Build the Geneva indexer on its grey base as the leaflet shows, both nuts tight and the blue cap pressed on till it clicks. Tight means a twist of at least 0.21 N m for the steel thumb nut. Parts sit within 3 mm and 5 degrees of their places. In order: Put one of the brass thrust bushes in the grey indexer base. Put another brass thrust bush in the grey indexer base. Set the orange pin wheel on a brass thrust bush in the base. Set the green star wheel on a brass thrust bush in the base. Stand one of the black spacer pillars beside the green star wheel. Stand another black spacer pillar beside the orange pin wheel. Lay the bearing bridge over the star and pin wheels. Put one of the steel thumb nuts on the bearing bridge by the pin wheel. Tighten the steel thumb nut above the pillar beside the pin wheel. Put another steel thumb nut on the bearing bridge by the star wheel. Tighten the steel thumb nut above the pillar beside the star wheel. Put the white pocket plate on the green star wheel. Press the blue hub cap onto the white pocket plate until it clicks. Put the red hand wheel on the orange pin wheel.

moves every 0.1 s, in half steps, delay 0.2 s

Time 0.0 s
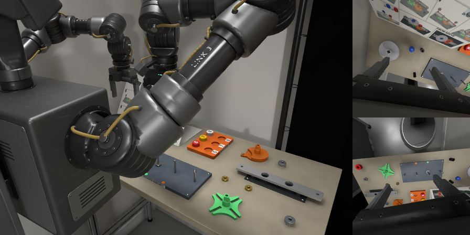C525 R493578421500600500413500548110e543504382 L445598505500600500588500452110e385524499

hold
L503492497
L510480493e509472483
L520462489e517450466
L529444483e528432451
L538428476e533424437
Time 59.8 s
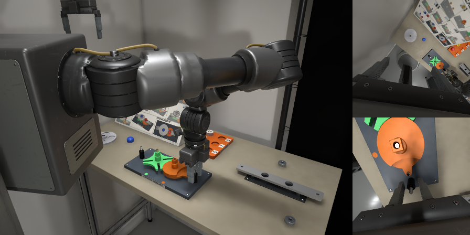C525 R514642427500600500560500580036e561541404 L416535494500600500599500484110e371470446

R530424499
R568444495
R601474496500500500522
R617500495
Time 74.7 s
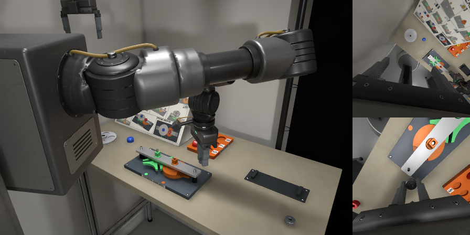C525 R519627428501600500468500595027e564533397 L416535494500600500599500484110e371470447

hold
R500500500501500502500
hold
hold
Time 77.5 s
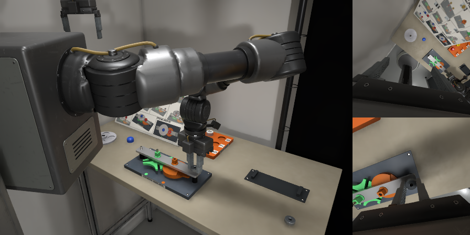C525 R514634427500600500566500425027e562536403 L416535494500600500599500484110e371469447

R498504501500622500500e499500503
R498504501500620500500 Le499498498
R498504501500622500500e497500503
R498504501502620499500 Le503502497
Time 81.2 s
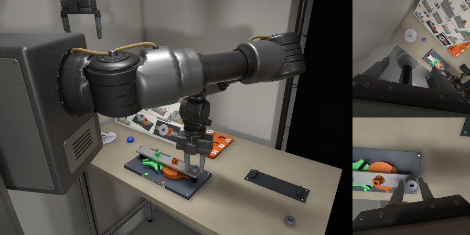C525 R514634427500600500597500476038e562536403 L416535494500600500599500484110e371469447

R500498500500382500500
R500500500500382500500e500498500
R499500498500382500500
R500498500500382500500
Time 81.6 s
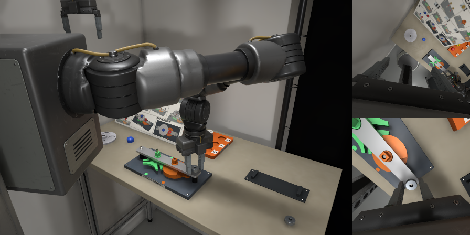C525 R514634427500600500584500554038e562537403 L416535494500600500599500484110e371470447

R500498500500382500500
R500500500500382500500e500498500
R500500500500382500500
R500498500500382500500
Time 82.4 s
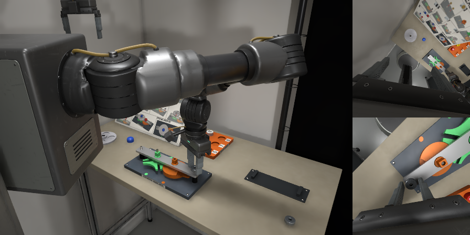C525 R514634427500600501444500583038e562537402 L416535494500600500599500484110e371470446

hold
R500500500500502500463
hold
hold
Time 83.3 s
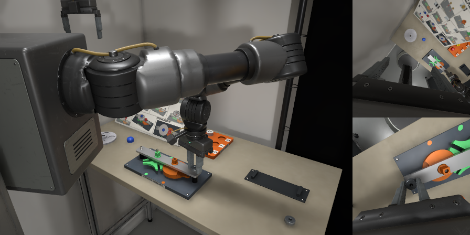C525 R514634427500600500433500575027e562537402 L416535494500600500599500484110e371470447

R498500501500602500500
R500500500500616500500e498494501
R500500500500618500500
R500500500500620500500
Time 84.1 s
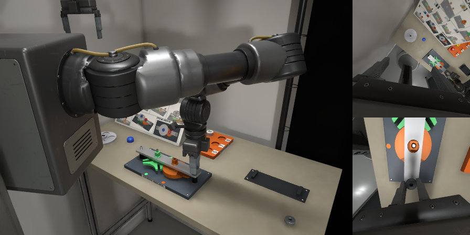C525 R514634427500600500545500589027e562537402 L416535494500600500599500484110e371470447

R498500501500618500500e500498500 Le500500500
R498500501500620500500
R498500501500620500500
R498500501500620500500e501498497 Le500500500
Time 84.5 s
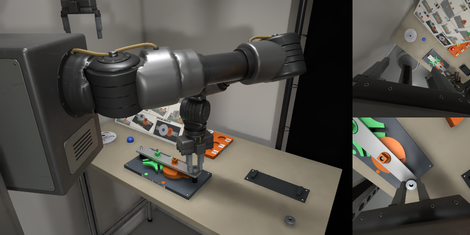C525 R514634427500600500596500529027e562536403 L416535494500600500599500484110e371470447

R498500501500618500500
R498500501500618500500
R498500501502620499500e500498500 Le500500500
R498500501502620499500
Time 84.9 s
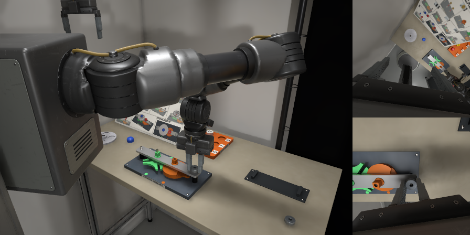C525 R514634427500600500587500451027e562536403 L416535494500600500599500484110e371470447

R498500501500620500500
R498500501501622502500e501498497
R498500501501620502500
R498500501500618500500
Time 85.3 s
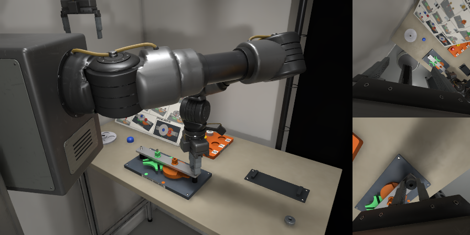C525 R514634427501600500524500403027e561536403 L416535494500600500599500484110e371470447

R498500501500620500500e498498501
R498500501500620500500
R498500501500620500500
R498500501500618500500
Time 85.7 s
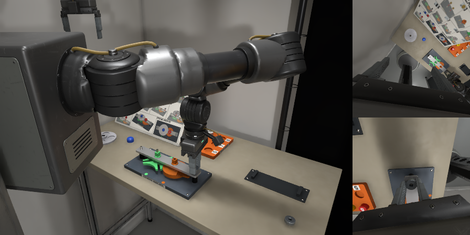C525 R514634427500600500446500416027e561536403 L416535494500600500599500484110e371469447

R498500501500620500500e500496500
R498500501500620500500
R498500501500594500500
R498500501502552499500
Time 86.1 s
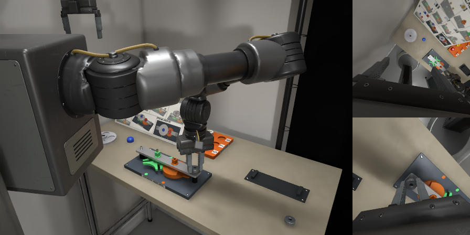C525 R514634427500600500402500482027e561536403 L416535494500600500599500484110e371470446

hold
hold
hold
R498500501500500500510
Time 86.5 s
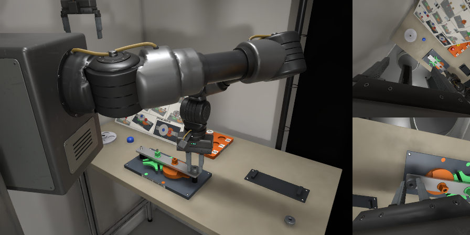C525 R514634427500600500403500525027e561536403 L416535494500600500599500484110e371469447

hold
hold
hold
hold
hold
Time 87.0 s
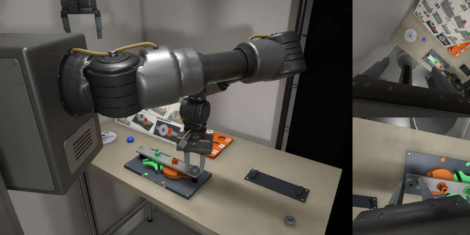C525 R514634427500600500403500525037e561536403 L416535494500600500599500484110e371469447

R502500499500476500500
R500500500500432500500e500496500
R500500500500396500500
R500498500500382500500
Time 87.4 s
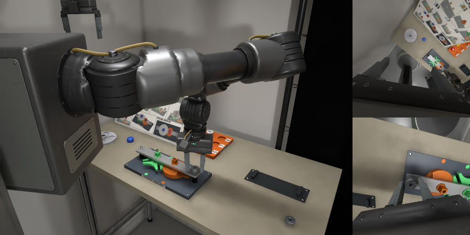C525 R514634427500600500401500515037e561536403 L416535494500600500599500484110e371469447

R499498498500380500500
R499500498500380500500e499500503
R500500500500382500500
R500500500499382498500
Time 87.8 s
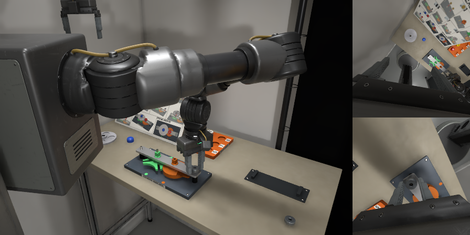C525 R514634427500600500420500440037e562536402 L416535494500600500599500484110e371470446

R500500500500380500500e500500500
R498500501500380500500
R500500500500380500500
R500500500500380500500
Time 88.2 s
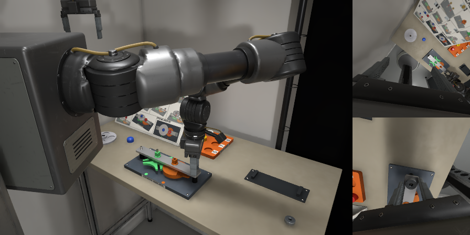C525 R514634427500600500488500401037e562536403 L416535494500600500599500484110e371469447

R500500500500382500500e500498500
R500500500500382500500
R500498500500382500500
R500498500500380500500e500500500
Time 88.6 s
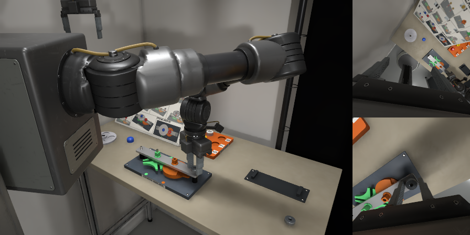C525 R514634427500600500564500423037e562536403 L416535494500600500599500484110e371470447

R499500498500380500500
R499500498500380500500
R500500500500380500500e503496497
R500500500500380500500
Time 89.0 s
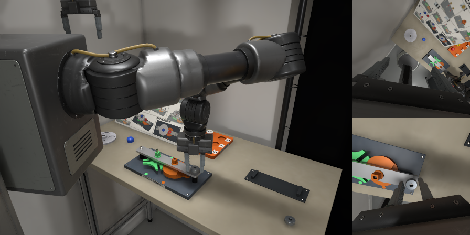C525 R514634427500600500600500494037e561536403 L416535494500600500599500484110e371470446

R500500500500382500500
R498500501500382500500
R500500500500380500500e500498500
R500500500500380500500
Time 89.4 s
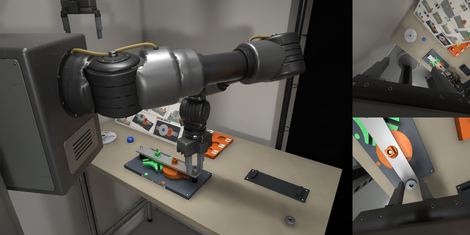C525 R514634427500600500574500568037e561536403 L416535494500600500599500484110e371470447

R500498500500380500500
R500498500500380500500
R499500498500380500500e500498500
R499500498498382501500
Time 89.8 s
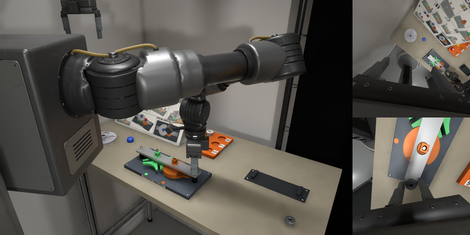C525 R514634427500600500501500600037e562537403 L416535494500600500599500484110e371470446

R500500500498404501500
R500500500500448500500
hold
hold
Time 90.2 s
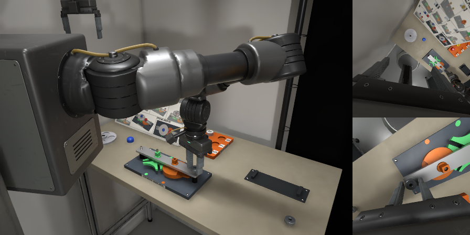C525 R514634427500600500435500576037e562537403 L416535494500600500599500484110e371470446

R500500500500500500463
hold
hold
hold
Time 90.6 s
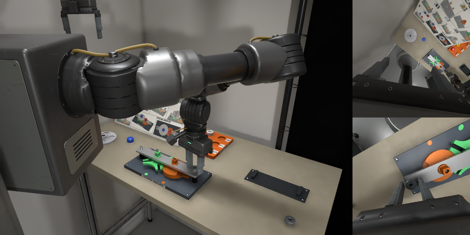C525 R514634427500600500433500574033e562537402 L416535494500600500599500484110e371470446

hold
hold
R498500501500524500500
R498500501500568500500
R498500501500604500500e498494501
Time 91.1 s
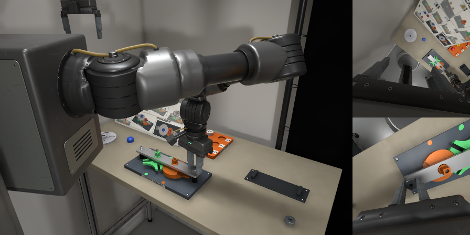C525 R514634427500600500434500575027e562537402 L416535494500600500599500484110e371470446

R498500501500616500500
R498500501500618500500
R498500501500620500500
R498500501500620500500e499498498
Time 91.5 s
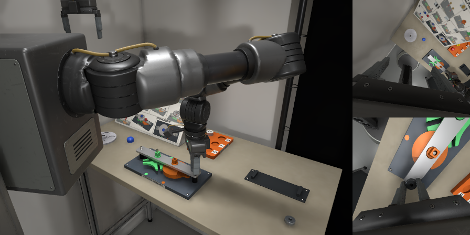C525 R514634427500600500495500600027e562536403 L416535494500600500599500484110e371470447

R498500501500620500500
R498500501500620500500
R498500501500620500500e501498497 Le500502500
R498500501502620499500
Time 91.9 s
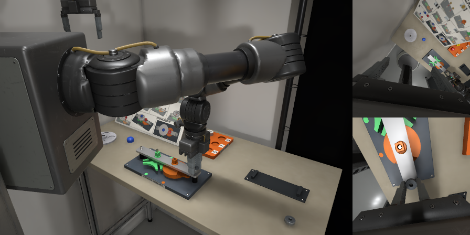C525 R514634427500600500570500572027e562537403 L416535494500600500599500484110e371469447

R498500501502620499500
R498500501500618500500e500496500 Le500502500
R498500501500618500500
R498500501500618500500
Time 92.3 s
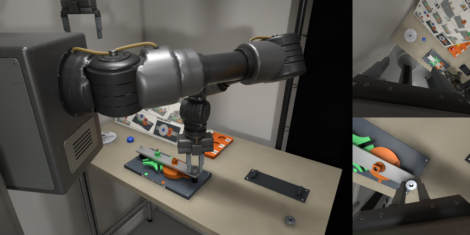C525 R514634427500600500600500498027e562537403 L416535494500600500599500484110e371469447

R498500501500620500500e499498498
R498500501500620500500
R498500501502620499500
R498500501502620499500e500498500
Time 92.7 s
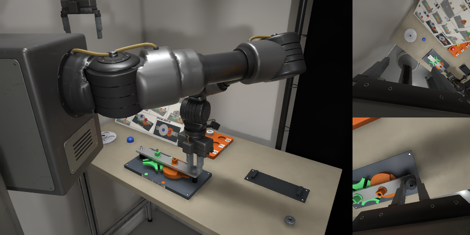C525 R514634427500600500568500427027e561536403 L416535494500600500599500484110e371470447

R498500501500620500500
R498500501501620502500
R498500501501620502500e501500497
R498500501500618500500
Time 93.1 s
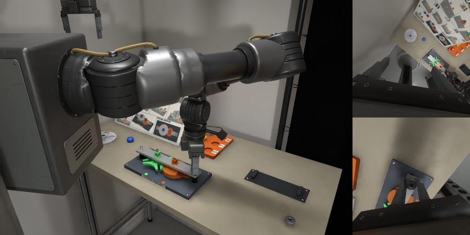C525 R514634427500600500493500400027e561536403 L416535494500600500599500484110e371470447

R498500501500618500500
R498500501500620500500e499498498
R498500501500620500500
R498500501500620500500
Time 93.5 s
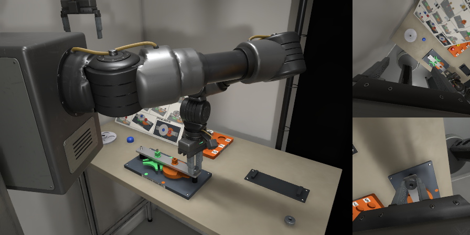C525 R514634427500600500423500436027e561536403 L416535494500600500599500484110e371470447

R498500501500620500500
R498500501502596499500e500498500
R498500501502554499500 Le499498498
hold
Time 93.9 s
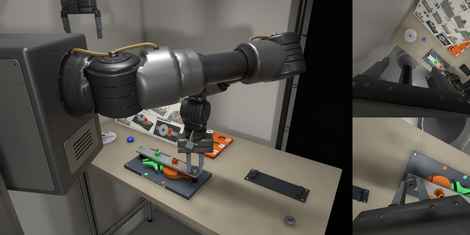C525 R514634427500600500401500511027e561536403 L416535494500600500599500484110e371470447

hold
hold
R498500501500500500510
hold
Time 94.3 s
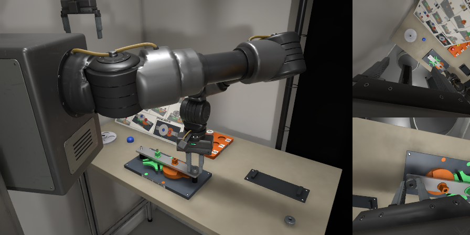C525 R514634427500600500403500525027e561536403 L416535494500600500599500484110e371470447

hold
hold
R502500499500492500500
R502500499500454500500
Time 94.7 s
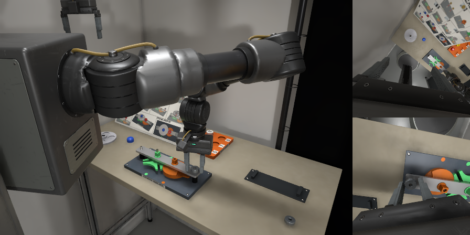C525 R514634427500600500403500525037e561536403 L416535494500600500599500484110e371470447

R499498498500412500500e500496500
R499498498500386500500
R498500501500382500500
R500500500500382500500e500500500
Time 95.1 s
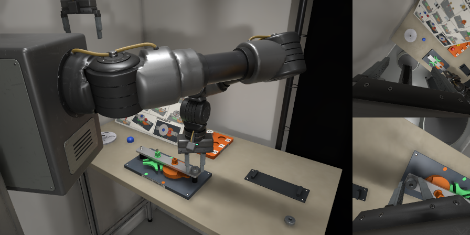C525 R514634427500600500401500487037e561536403 L416535494500600500599500484110e371470447

R500500500500382500500
R500500500500382500500
R499500498499382498500
R500498500500380500500e499500503
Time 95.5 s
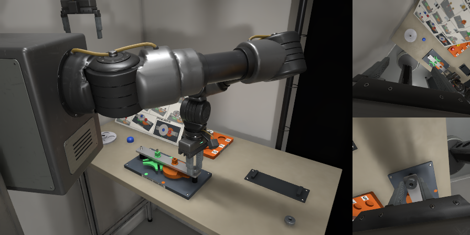C525 R514634427500600500441500419037e562536403 L416535494500600500599500484110e371470447

R500500500500380500500
R500500500500380500500
R499500498500380500500e500498500
R500500500500382500500
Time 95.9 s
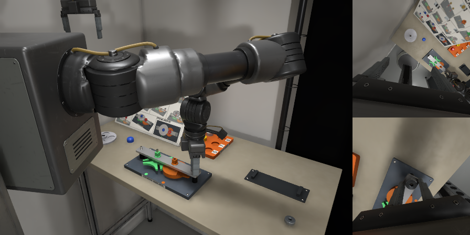C525 R514634427500600500519500402037e562536403 L416535494500600500599500484110e371469447

R500500500500382500500
R500498500500382500500e500500500
R500500500500380500500
R500500500500380500500
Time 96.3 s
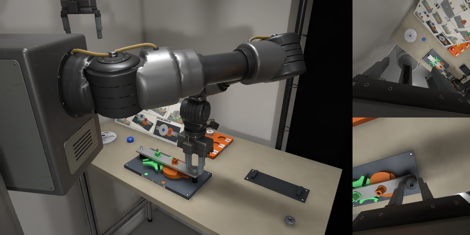C525 R514634427500600500584500446037e562537403 L416535494500600500599500484110e371470446

R500500500500380500500e499498503
R500500500500380500500
R500500500500382500500
R498500501501380502500
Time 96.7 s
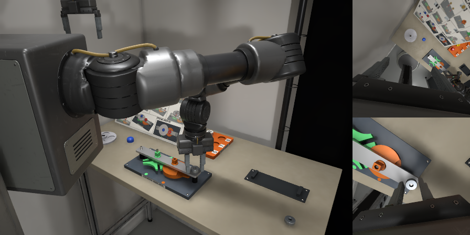C525 R514634427500600500597500524037e562537403 L416535494500600500599500484110e371470446

R499500498500380500500e500498500
R499500498500382500500
R500498500500380500500
R500498500500382500500
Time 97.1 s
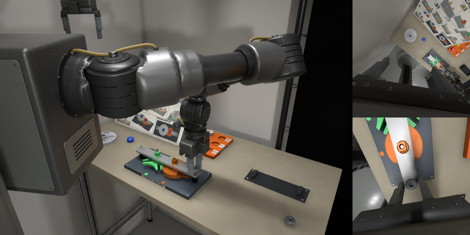C525 R514635427500600500549500587037e562537403 L416535494500600500599500484110e371470447

R500500500500380500500e499498503
R500500500500380500500
R500500500500386500500
R500500500500426500500
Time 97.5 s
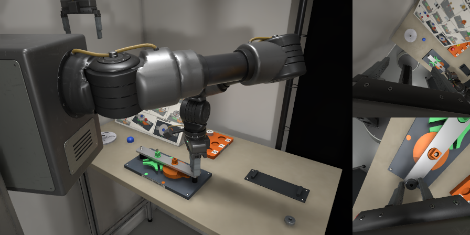C525 R514634427500600500471500596037e562537402 L416535494500600500599500484110e371470446

R500500500500468500500
hold
R500500500500500500463
hold
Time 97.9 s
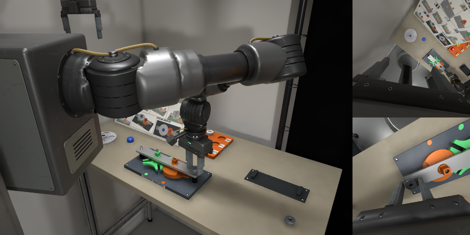C525 R514634427500600500433500575037e562537402 L416535494500600500599500484110e371470447

hold
hold
hold
hold
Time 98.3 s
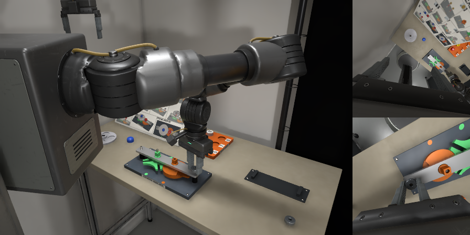C525 R514634427500600500434500575027e562537402 L416535494500600500599500484110e371470447

R498498501500508500500
R498498501500544500500
R498498501500586500500e497494503
R498498501500612500500
R498498501500620500500
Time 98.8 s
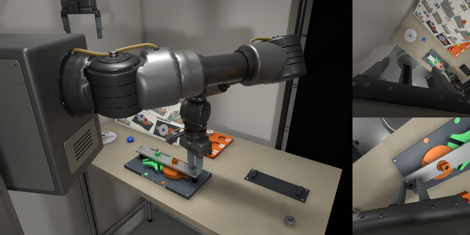C525 R514635427500600500448500585027e562537402 L416535494500600500599500484110e371470447

R498498501500620500500e500500500
R498500501500620500500
R498500501500620500500e499496503 Le497498503
R498500501500620500500
